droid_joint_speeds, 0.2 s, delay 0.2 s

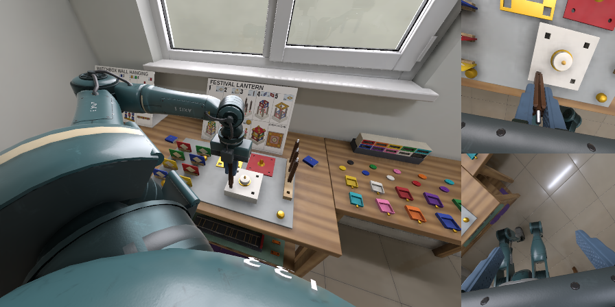R joints 144 48 -113 110 -51 97 -123, 361 -208 382, 0 0 -100, 0 -100 0, 110. L joints 104 83 -111 130 -93 84 77, 324 330 131, 0 0 -100, 50 -87 0, 14. Torso joints 331. Base. Head 48 42. Camera 85 63 526, 49 56 -67, 75 -66 0

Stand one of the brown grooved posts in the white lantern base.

[0.00, 0.00, 0.00, 0.00, 0.00, 0.00, 0.00, 0.00, -0.05, -0.01, -0.03, -0.01, -0.05, -0.06, 0.00, 1.00, 0.000, 0.000, 0.000, 0.00, 0.00, 0.00]
